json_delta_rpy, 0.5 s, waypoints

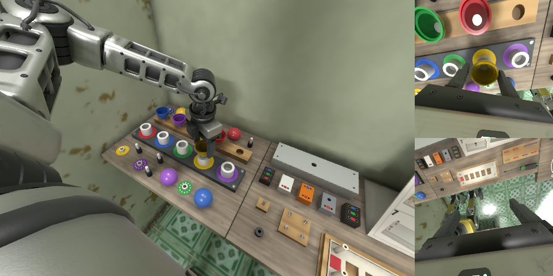R 265 -305 1211, 0 0 -100, 0 -100 0, 110. L 393 245 912, -1 0 -100, -36 -93 0, 62. Base. Head 33 46. Camera 108 44 1311, 58 38 -72, 55 -84 0

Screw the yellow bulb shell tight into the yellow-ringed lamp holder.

{"right": {"position": {"x": -0.2, "y": 0.0, "z": -0.1}}, "left": {"position": {"x": -0.2, "y": 0.1, "z": 0.5}, "rotation": {"roll": 0.1, "pitch": -0.1, "yaw": 67.0}}, "base": {"forward": -0.1, "left": 0.0, "turn_left": 0.0}, "head": {"pan": -0.1, "tilt": 0.0}}
